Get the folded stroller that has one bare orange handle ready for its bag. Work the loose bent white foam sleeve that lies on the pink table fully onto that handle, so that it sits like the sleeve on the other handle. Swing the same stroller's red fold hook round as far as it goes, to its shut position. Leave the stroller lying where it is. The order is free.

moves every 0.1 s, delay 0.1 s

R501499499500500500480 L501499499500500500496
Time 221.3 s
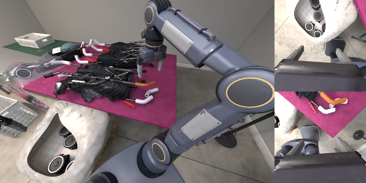C547 R517573349500600500588500548110e560537288 L365604282500600500588500548110e415538222

R502501501499502501500 L506501502501501500500
R503503506498506501460 L514504508501502500486
R506507513496513502460 L527508516502505500500
R510511521494520504460 L542512526504508501489
R514514527493525505500 L552515532505510501500
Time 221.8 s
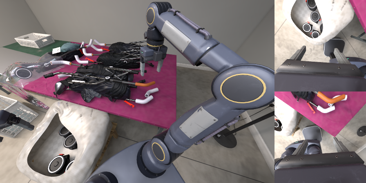C547 R518575353498600496593504536079e559537291 L373607287500600502590499544089e415538221

R517516530492528505500 L558517536505510501489
R519518531491530505500 L559519537505511500500
R522520531492531505500 L560519537505511500488
R525520530492530504500 L558517536505511500500
R529520529492530504500 L559517536506511500489
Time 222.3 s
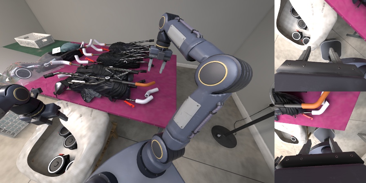C547 R529586371482597485596514478060e555539303 L405617308500599511597497524062e415538226

R532522528493530504500 L559518537506511500500
R534522525493530503500 L558518536505510500489
R536523523493530503500 L558518536505510500500
R539524523493530503500 L558518537506511500489
R540524520493529502500 L558517536506511500500
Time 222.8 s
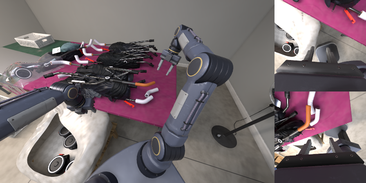C547 R545597383469594485573514433060e555544313 L433626325502598519600497506033e415539241

R540523516493527502500 L558518536506511500489
R533518511495522501500 L558517537506511500500
R525513507497516501500 L559518537506511501490
R513506503499508500500 L557517536505510501500
R504501500500503500500 L557518536505510500494
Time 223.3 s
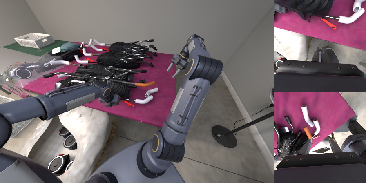C547 R563607391461591490540507408060e559551322 L467637347506596528599499484006e427546270

R499499499 L550520534505509500500
L541523533505508500500
L529529531504506500500
L514534529
L504537526501501500500
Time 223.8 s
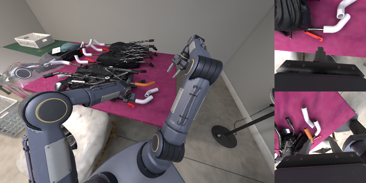C547 R562607391461591491539508408060e558551322 L487651363509594533596500472000e440558288

L500539525
L500539523e506533526
L500536522
L501529518
L500520512
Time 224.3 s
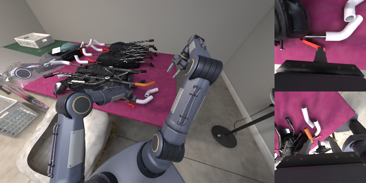C547 R562607391461592491539508408060e559551322 L488669374509594532596500472000e443572299

L500511506
hold
hold
hold
L499499499
hold
